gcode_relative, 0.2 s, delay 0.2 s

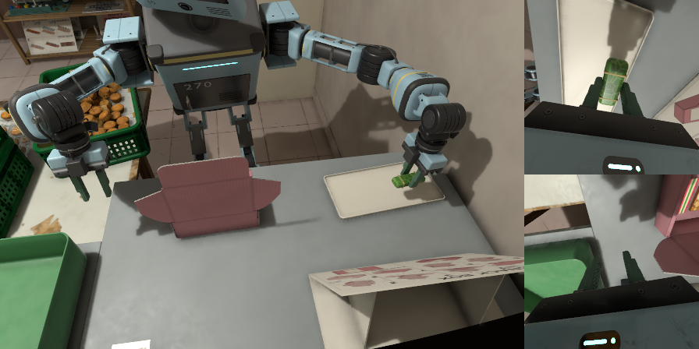R 579 -316 185, 26 1 -96, -3 100 0, 40. L 621 488 85, 1 -7 -100, 100 6 1, 34. Base. Camera 1128 -11 808, -64 11 -76, 20 98 -2

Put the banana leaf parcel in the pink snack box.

T2 G91 G1 X-7.3 Y-46.5 Z5.9 A0.0 B0.0 C8.2 S31.3
